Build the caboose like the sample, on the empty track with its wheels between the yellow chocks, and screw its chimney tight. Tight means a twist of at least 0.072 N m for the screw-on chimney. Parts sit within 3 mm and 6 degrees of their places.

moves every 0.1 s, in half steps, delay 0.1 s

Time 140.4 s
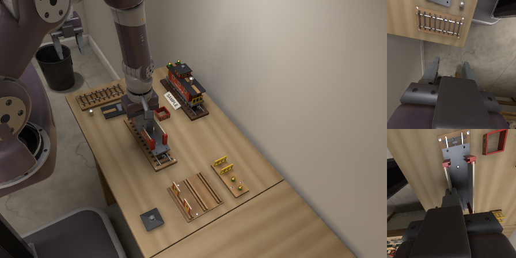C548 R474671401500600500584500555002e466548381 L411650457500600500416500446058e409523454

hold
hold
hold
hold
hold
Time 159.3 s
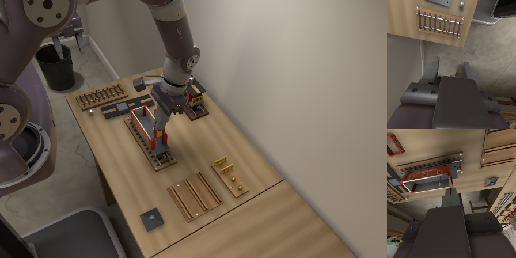C548 R489655389478597486555500417002e478541369 L411650457500600500416500446058e409523454

hold
hold
hold
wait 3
R500498496
hold
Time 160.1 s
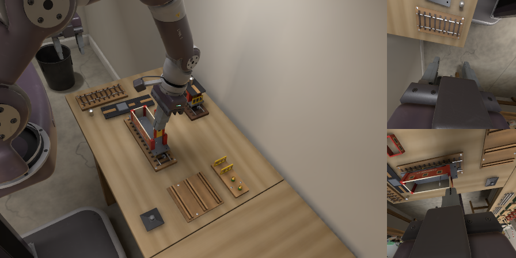C548 R488655389478597486555500416002e478541369 L411650457500600500416500446058e409523454

hold
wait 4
R497500497501500498500
R496502498
R496504498501500498500
R499504497
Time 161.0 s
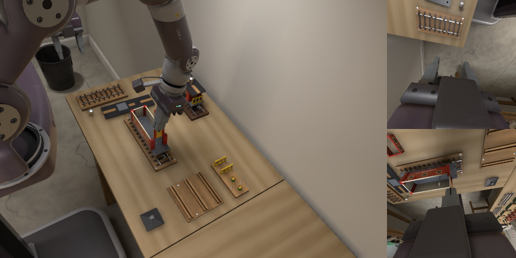C548 R488655389479597486555500416002e478541369 L411650457500600500416500446058e409523454

R499506497
R499506497
R499506497
R499506497
R499506497
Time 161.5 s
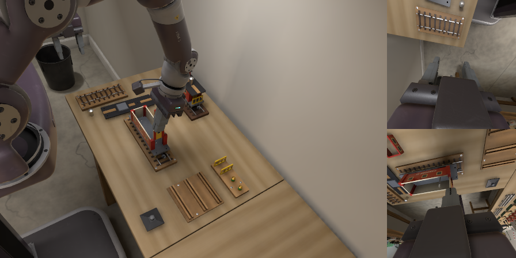C548 R488657389479597486555500416002e478542370 L411650457500600500416500446058e409523454

R499508497
R499510497
R499510497
R499510497
R499510497
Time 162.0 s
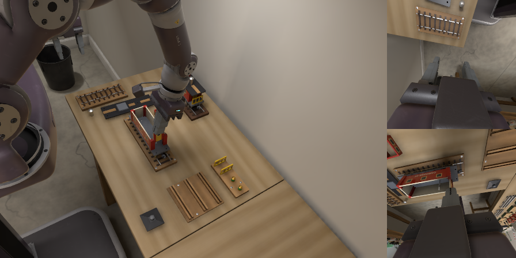C548 R488660389479597486555500416002e479544370 L411650457500600500416500446058e409523454

R499510497
R499510497
R499510497
R499508497
R499508497
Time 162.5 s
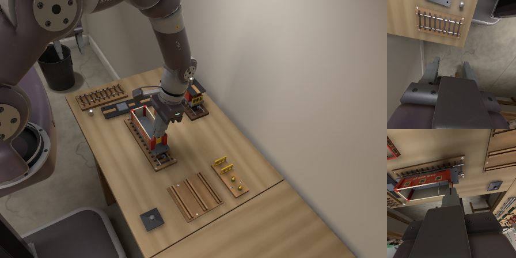C548 R488663389479597486555500416002e479547371 L411650457500600500416500446058e409523454

R499510497
R499510497
R499510497
R499510497
R499510497
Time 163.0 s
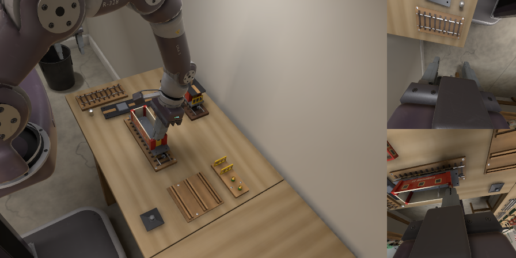C548 R488666389479597486555500416002e480549371 L411650457500600500416500446058e409523454

R499506497
R499498497
hold
hold
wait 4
R499498497500500500511
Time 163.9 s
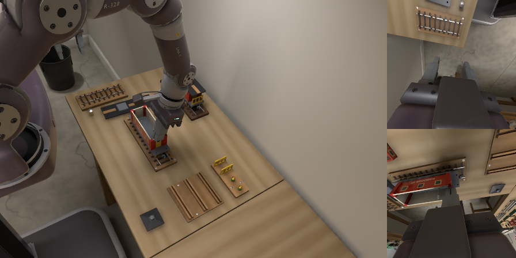C548 R488667389479597486555500416002e480550372 L411650457500600500416500446058e409523454

hold
hold
R499492497
R499480497
R508466497501508498500
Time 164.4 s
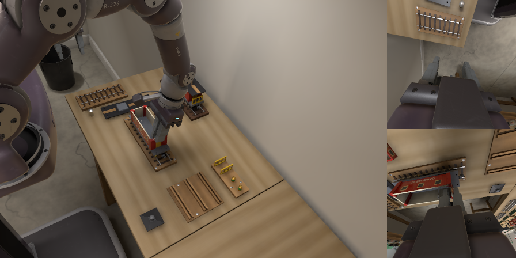C548 R488666389479597486555500416013e480550372 L411650457500600500416500446058e409523454

R521458497502520496540
R544466496503540495540
R567482493504562491540
R582496494503574488511
R585504493501578487500
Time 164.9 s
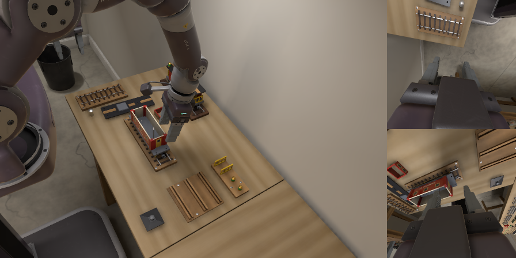C548 R497659389481598494529500404058e483544366 L411650457500600500416500446058e409523454

R586516491500578487500
R584532490498576486500
R584542490495576487500
R585548488495578487500
R580550488492574488500
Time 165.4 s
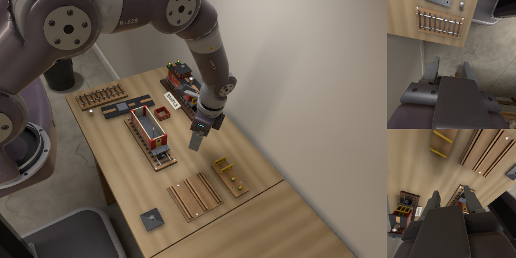C548 R520665387491600503459499409060e493552360 L411650457500600500416500446058e409523454

R571548489492566490500
R555542490495552491500
R534534494496532494500
R515522496497516497500
hold
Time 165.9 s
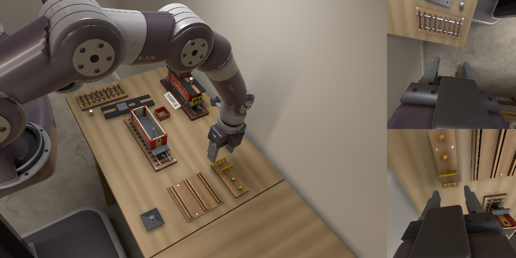C548 R537677385499600500418499443060e499567359 L411650457500600500416500446058e409523454

hold
hold
hold
hold
R498502499
R498518499501500498500
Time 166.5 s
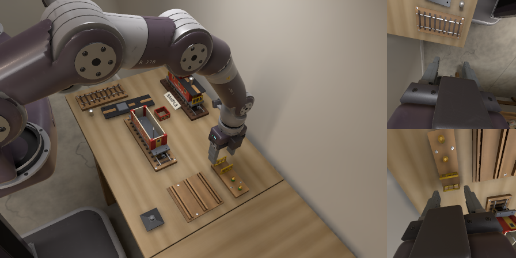C548 R537678385500600500416500445060e499569359 L411650457500600500416500446058e409523454

R498532499
R498534499
R498526499
R497514497
hold
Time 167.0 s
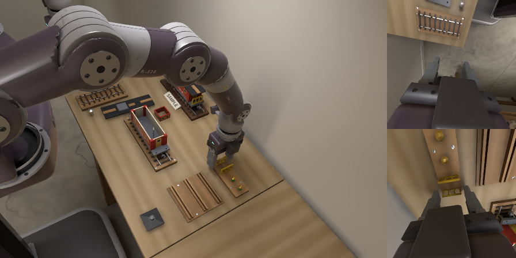C548 R537685385501600500416500445060e499575360 L411650457500600500416500446058e409523454

hold
hold
R498498499502500501460
R498498499502500501460
R499498497500500500460
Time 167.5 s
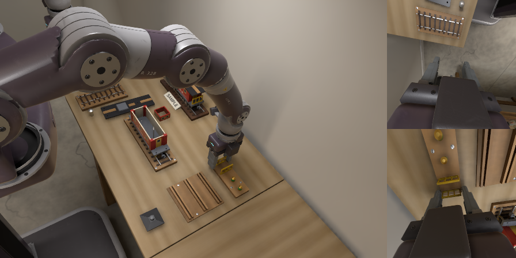C548 R537685385500600500417501445043e499576359 L411650457500600500416500446058e409523454

R499498497501500498490
R498498499501500498490
R499498497500500500490
hold
hold
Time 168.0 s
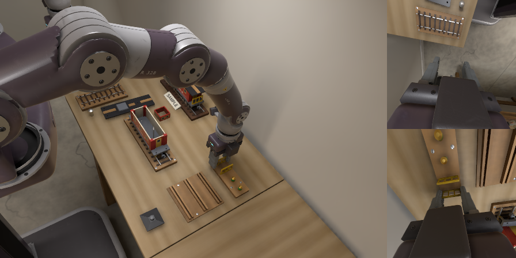C548 R537685385501600500417501445043e499576359 L411650457500600500416500446058e409523454

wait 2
R500494500
R500490500
R499488497
R499484497
R496460500
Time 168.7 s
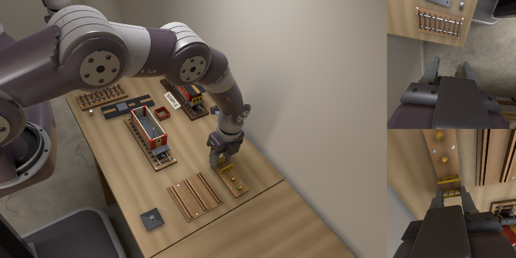C548 R537684385501600500417501445043e499574359 L411650457500600500416500446058e409523454

R487438505
R460432521
R430440536
R416446545
R409452549
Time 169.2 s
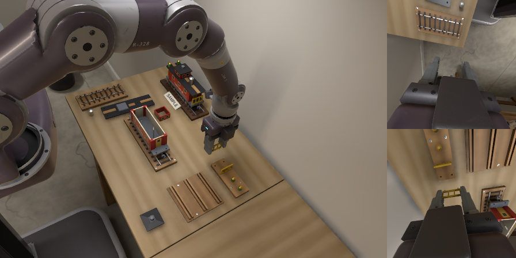C548 R530671390502600501417502445043e495559363 L411650457500600500416500446058e409523454

R407456550
R405458549
R407460550
R406466551498500504500
R403478552
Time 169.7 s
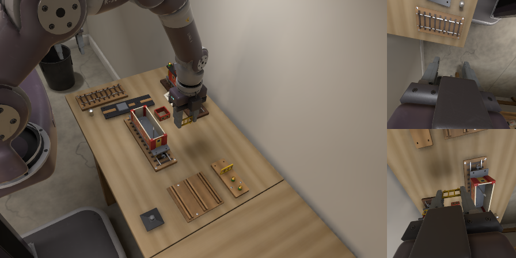C548 R505659403502600501416502445043e480545371 L411650457500600500416500446058e409523454

R401488553
R401496552500500500500
R401500553
R403508552
R412520548
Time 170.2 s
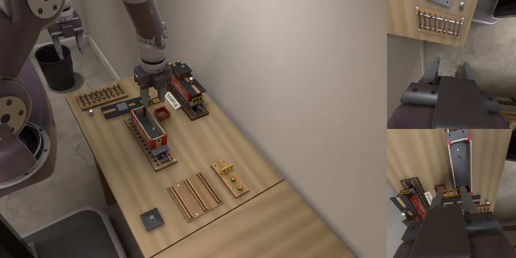C548 R479656417501600499416501445043e463542381 L411650457500600500416500446058e409523454

R441548528
R473570510
R493568501
R498550499
R499526497
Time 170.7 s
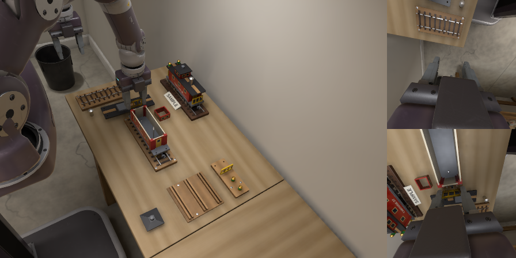C548 R466669424501600499416500445043e456554387 L411650457500600500416500446058e409523454

hold
hold
hold
hold
hold
hold
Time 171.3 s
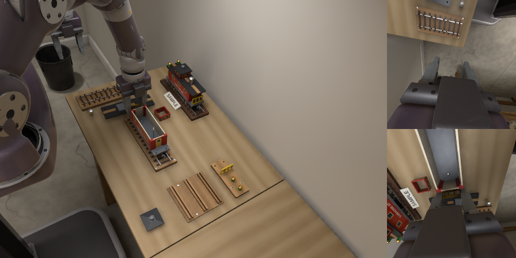C548 R466673424501600500416500445043e456557388 L411650457500600500416500446058e409523454

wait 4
R500500496502500501500
R501502494
R501502494
R500504496
R500504496
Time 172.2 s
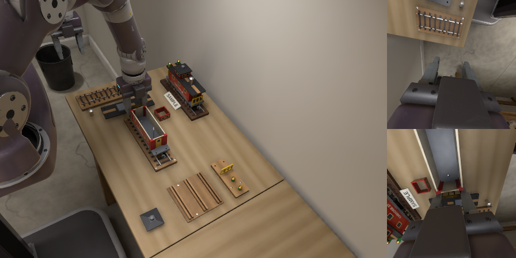C548 R467673423500600500416500445043e457557388 L411650457500600500416500446058e409523454

R499504497
R499504497
R499504497
R499504497
R499504497
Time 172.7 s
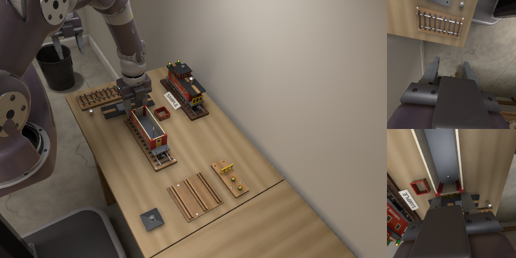C548 R467675423500600500416500445043e457558388 L411650457500600500416500446058e409523454

R499502497
hold
R499500497
hold
hold
hold
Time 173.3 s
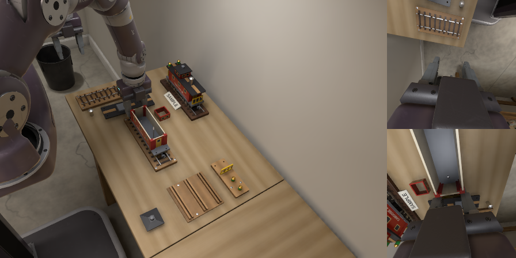C548 R467676423500600500416500445043e457559388 L411650457500600500416500446058e409523454

R499500497500500500518
hold
hold
hold
hold
R499488497
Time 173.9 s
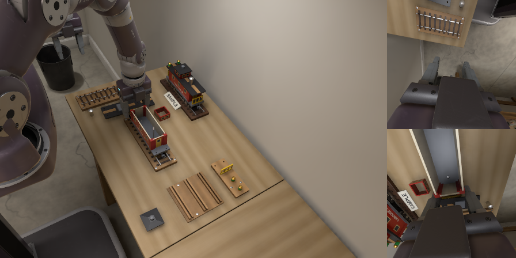C548 R467676423500600500416500445061e457559388 L411650457500600500416500446058e409523454

R499474497
R499456497
R501444498
R511438490500486500500
R529438480500466500500
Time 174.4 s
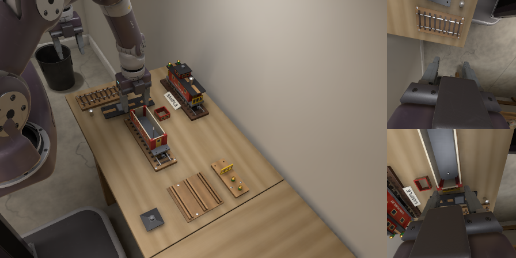C548 R467668423500600501416501445061e456552387 L411650457500600500416500446058e409523454

R547454469500444500500
R562480460500426500500
R572496454500416500500
R573500452498412499500
R573498452498412499500
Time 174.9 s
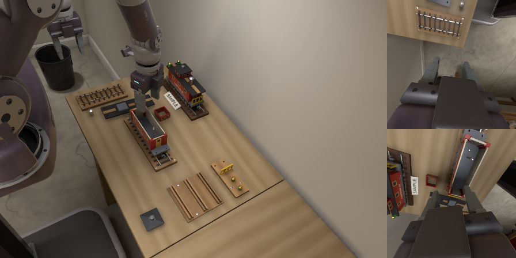C548 R480659415500600501457501410061e465544380 L411650457500600500416500446058e409523454

R570498453500412500500
R570498453500412500500
R573498452500412500500
R573504452500412500500
R572512454501414498500
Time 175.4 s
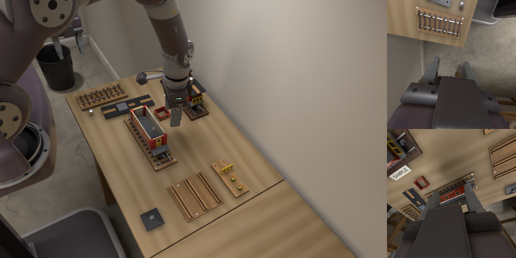C548 R500659403499600501536501407061e477544372 L411650457500600500416500446058e409523454

R573520452499412497500
R572526454499412497500
R572532454500412500500
R572534454500412500500
R573534452501412498500
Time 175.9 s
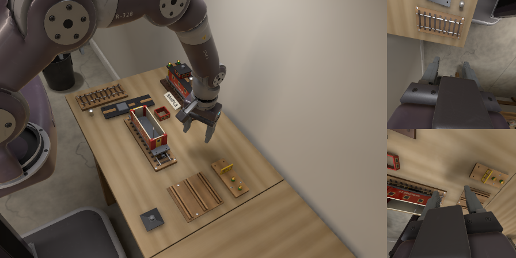C548 R519665392499600500592501461061e490551364 L411650457500600500416500446058e409523454

R573532452501412498500
R569532455501416498500
R565532459501422498500
R551532466501438498500
R532530477501458498500
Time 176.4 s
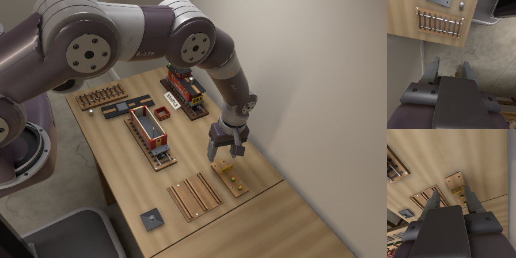C548 R538673380499600500593501537061e500564356 L411650457500600500416500446058e409523454

R516520490501478498500
hold
hold
hold
hold
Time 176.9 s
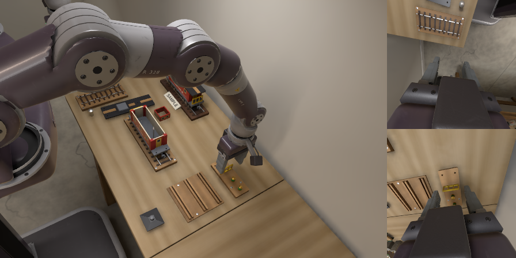C548 R543678377499600500583501555061e503570354 L411650457500600500416500446058e409523454

R499498497
hold
R499504497
R499520497
R497532497501500498500
R497532497
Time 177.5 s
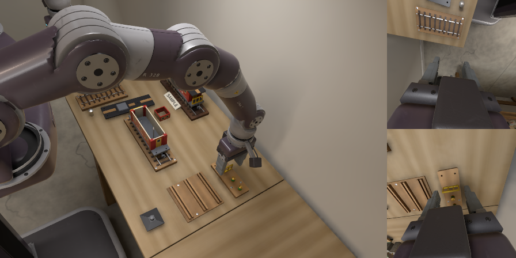C548 R543681377499600500584501555061e503572354 L411650457500600500416500446058e409523454

R498524499
R498510499
hold
hold
hold
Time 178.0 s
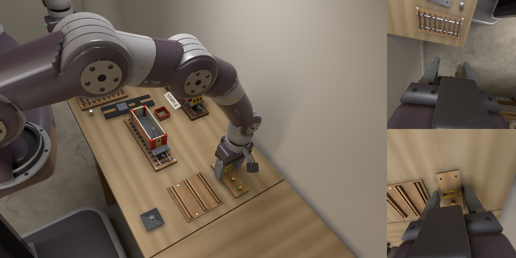C548 R543685377500600500584500555061e503577354 L411650457500600500416500446058e409523454

R499498497500500500460
R499500497500500500460
R498500499500500500460
R498498499500500500490
R498498499500500500490
R499498497500500500490
hold
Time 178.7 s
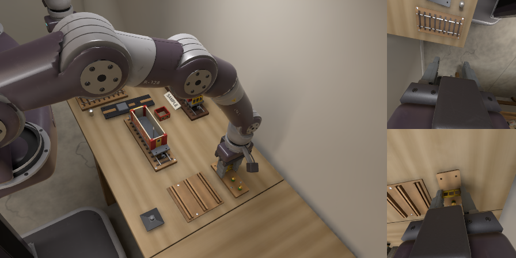C548 R543685377500600500584500555043e503577354 L411650457500600500416500446058e409523454

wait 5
R499498502
hold
hold
R500494500
R500490500
R500488500
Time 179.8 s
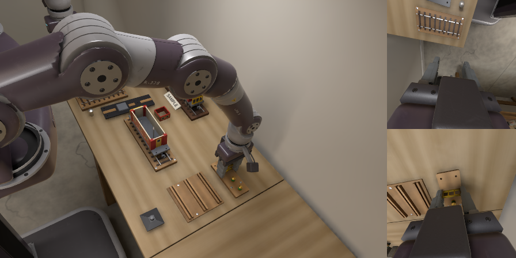C548 R543685377500600500584500555043e502577354 L411650457500600500416500446058e409523454

R497482501
R491464500
R480446500
R454438505
R425440510
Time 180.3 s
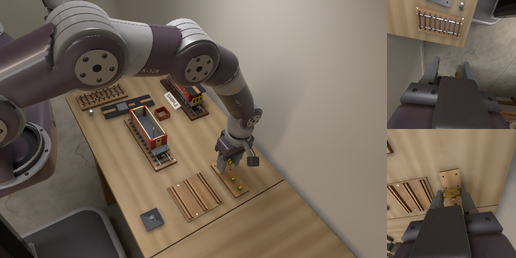C548 R541678378500600500584500555043e502568354 L411650457500600500416500446058e409523454

R410446514
R406450514
R406452512
R405452511
R404456513
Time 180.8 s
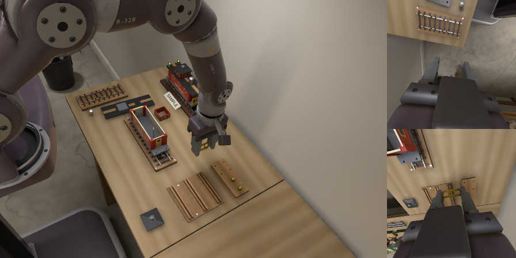C548 R519664381501600500583499555043e491547359 L411650457500600500416500446058e409523454

R403466515
R406490514
R416520510
R447550504
R478568499
